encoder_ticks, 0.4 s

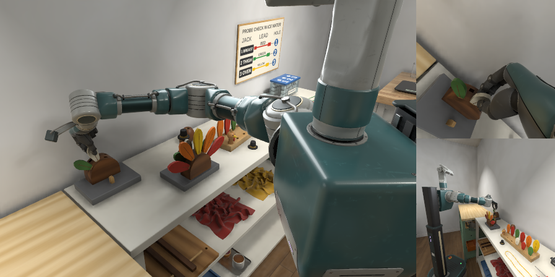R joints 72 59 -68 87 39 -93 58, 592 -436 141, -19 -23 -95, 75 -66 1, 4, tips 15 36 124, 24 55 125, 6 55 126, -10 43 56, -22 42 51. Torso joints 707. Base. Camera 244 363 619, -2 -88 -48, -100 2 0
2862,2723,1278,3039,2493,989,2705,4,15,36,124,24,55,125,6,55,126,-10,43,56,-22,42,51,707,0,0,2048

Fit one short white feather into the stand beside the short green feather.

2862,2723,1278,3039,2493,989,2705,6,15,34,124,23,56,125,6,57,126,-11,43,56,-21,42,51,707,0,0,2048
